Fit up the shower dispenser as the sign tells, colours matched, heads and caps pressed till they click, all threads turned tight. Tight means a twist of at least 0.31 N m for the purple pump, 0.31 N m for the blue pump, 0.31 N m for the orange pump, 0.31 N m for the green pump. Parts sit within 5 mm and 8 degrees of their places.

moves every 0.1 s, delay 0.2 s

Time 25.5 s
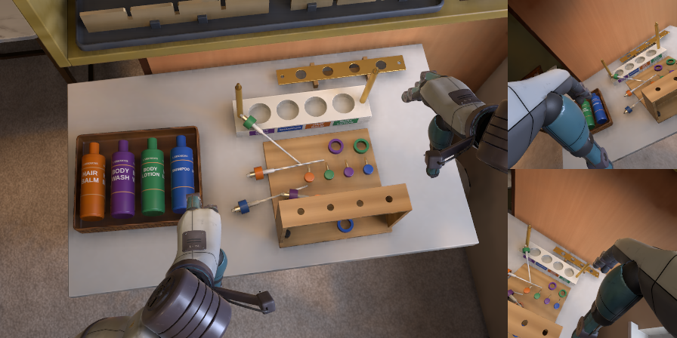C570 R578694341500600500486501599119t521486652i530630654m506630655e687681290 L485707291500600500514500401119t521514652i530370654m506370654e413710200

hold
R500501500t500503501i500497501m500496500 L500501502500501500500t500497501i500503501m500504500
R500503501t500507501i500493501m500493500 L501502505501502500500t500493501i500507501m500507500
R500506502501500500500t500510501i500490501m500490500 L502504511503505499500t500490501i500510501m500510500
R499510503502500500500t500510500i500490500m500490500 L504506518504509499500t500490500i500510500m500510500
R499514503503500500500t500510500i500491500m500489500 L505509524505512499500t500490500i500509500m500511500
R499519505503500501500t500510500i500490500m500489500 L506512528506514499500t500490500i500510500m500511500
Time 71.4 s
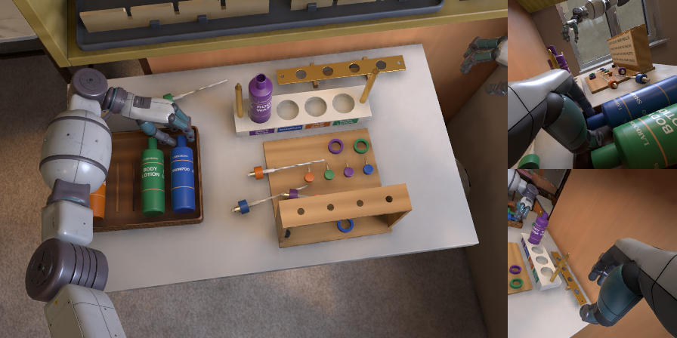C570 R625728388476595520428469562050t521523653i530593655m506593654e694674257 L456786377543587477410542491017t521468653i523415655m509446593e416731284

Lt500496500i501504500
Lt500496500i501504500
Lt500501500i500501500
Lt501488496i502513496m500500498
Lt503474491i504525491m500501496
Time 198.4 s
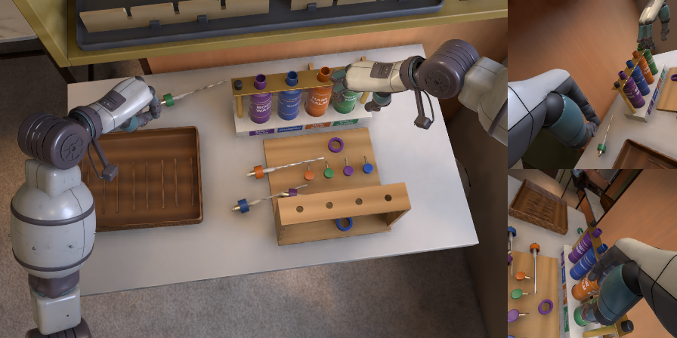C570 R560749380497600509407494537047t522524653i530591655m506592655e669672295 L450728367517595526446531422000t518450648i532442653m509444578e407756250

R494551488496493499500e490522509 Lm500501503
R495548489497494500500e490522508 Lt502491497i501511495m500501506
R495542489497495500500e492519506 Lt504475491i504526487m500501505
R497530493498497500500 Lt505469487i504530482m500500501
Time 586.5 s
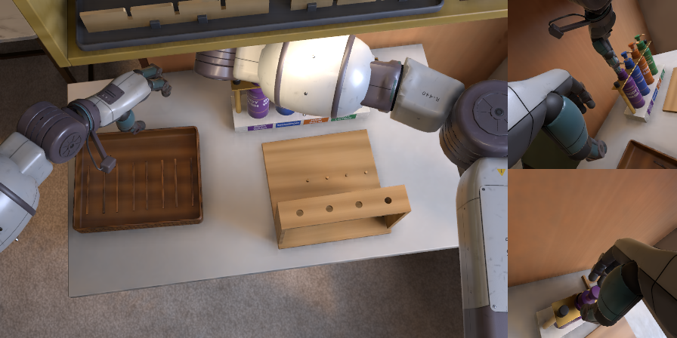C570 R505732399502600505563495577047t521524653i529592655m506592654e593668331 L449728370518595526446531421067t522486653i530398655m506398654e365676240

R506481499500497500500e510486498
R517473496501493500500e526483496
R529471494502488500500e545483492
R539475492503484501500e559486488
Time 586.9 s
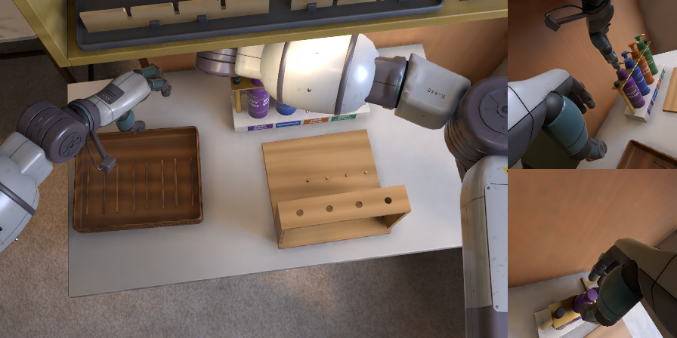C570 R507725398502600505560494580047t521524653i529591655m506592654e597664330 L449728370518595526446531421067t522486653i530398655m506398654e365676240

R544480491504482501500e566489483
R545484491504481501500e568494479
R544485493503481500500e564495476
R545487495503481500500e565500472
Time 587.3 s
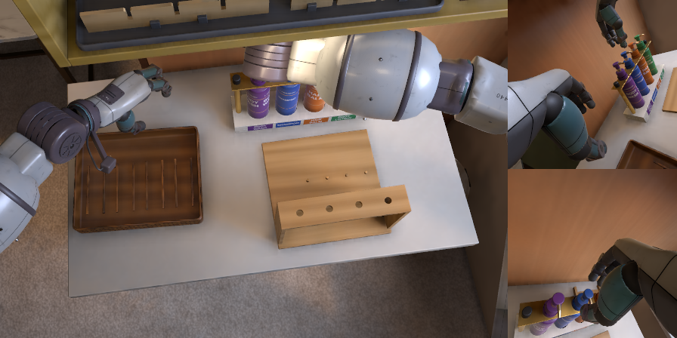C570 R521717395500599510542491590047t521524653i529591655m506592654e615660326 L449728370518595526446531422067t522486653i530398655m506398654e365676240

R546488497503481500500e564500468
R549491499503481501500e562505465
R551494502503481501500e559507462
R552498505503481501500e556511460
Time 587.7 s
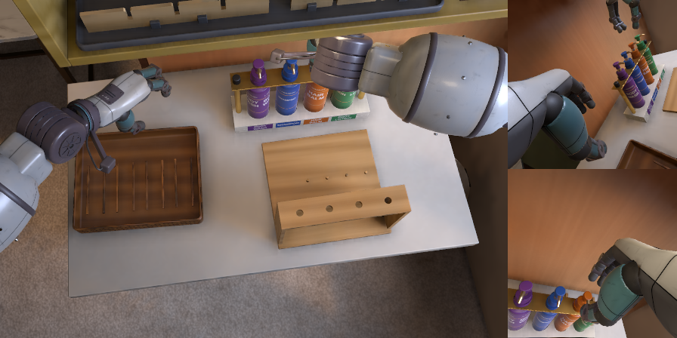C570 R539712394497599515516486598047t521524653i529591655m506592654e641659316 L449728370518595526446531421067t522486653i530398655m506398654e365676240

R553500508504481501500e552510458
R554504509503481500500e546511459
R555504509503481500500e541510459
R555506507503481501500e537510459
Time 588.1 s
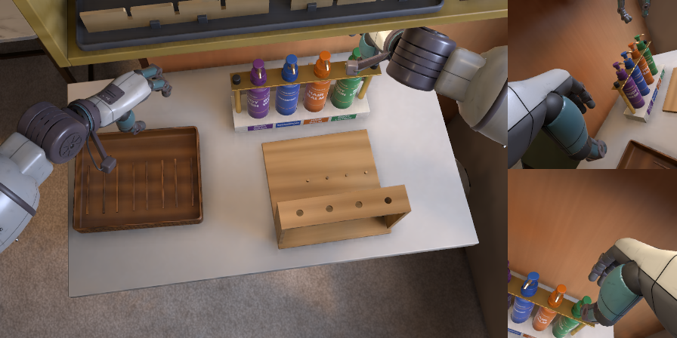C570 R560711396492598518490481598047t521524653i529591655m506592654e663662300 L449728370518595526446531421067t522486653i530398655m506398654e365676240

R556510505504482501500
R557514502504482501500
R557515499503482501500
R556516496503482501500
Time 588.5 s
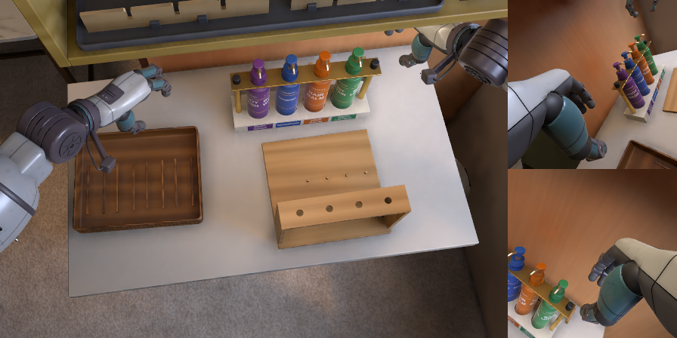C570 R584714398486597521462476589047t521524653i529591655m506592654e681667280 L449728370518595526446531422067t522486653i530398655m506398654e365676240

R553519492503483500500
R553522490503483500500
R551521489502484500500
R550521490502484500500
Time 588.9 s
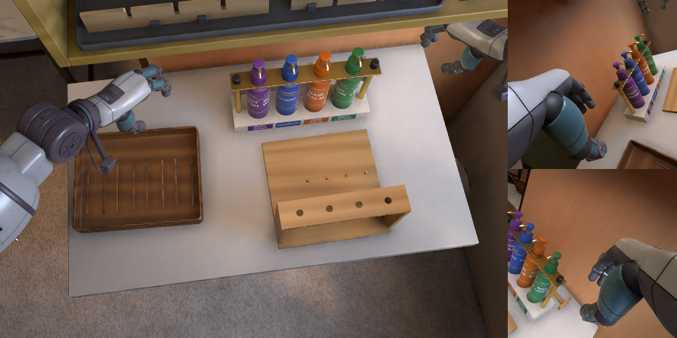C570 R605721395481596521442471576047t521524653i529591655m506592654e689672267 L449728370518595526446531421067t522486653i530398655m506398654e365676240

R541518491502487500500
R529513494501490500500
R516507496500494500500
R507503499e500498501
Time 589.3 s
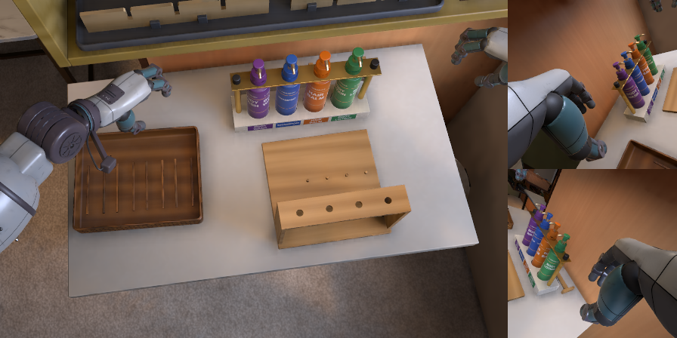C570 R622728391477595521429469563047t521524653i529591655m506592654e692677260 L449728370518595526446531422067t522486653i530398655m506398654e365676240

hold
hold
hold
hold
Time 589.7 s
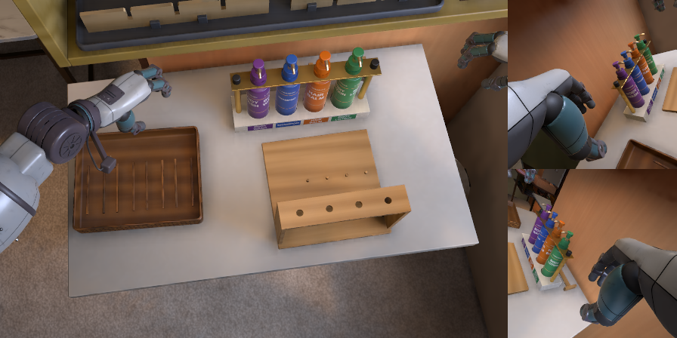C570 R624729391476595520428469562047t521524653i529591655m506592654e692676260 L449728370518595525446531421067t522486653i530398655m506398654e365676240

hold
hold
hold
hold
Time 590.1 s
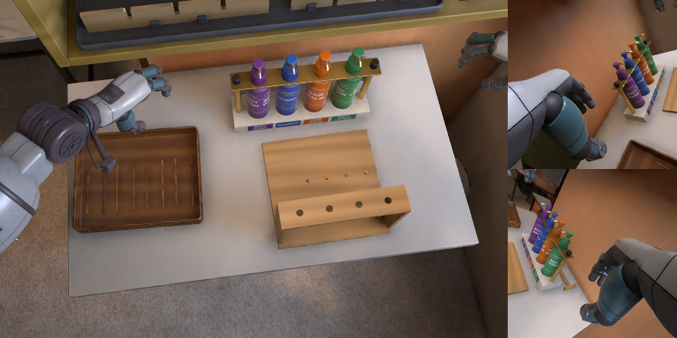C570 R624728391476595520428469562047t521524653i529591655m506592654e692676260 L449728370518595526446531421067t522486653i530398655m506398654e365676240

hold
hold
hold
hold
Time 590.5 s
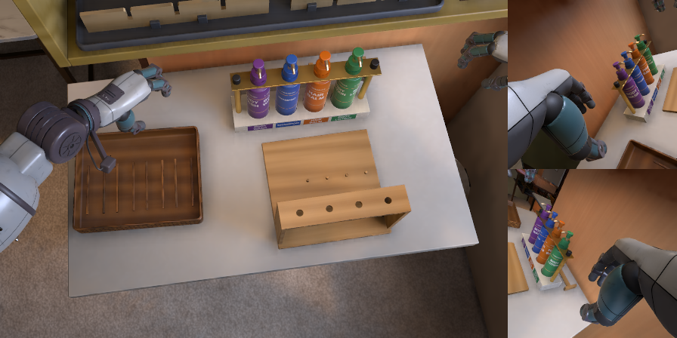C570 R624728391476595520428469562047t521524653i529591655m506592654e692676260 L449728370518595526446531421067t522486653i530398655m506398654e365676240

done
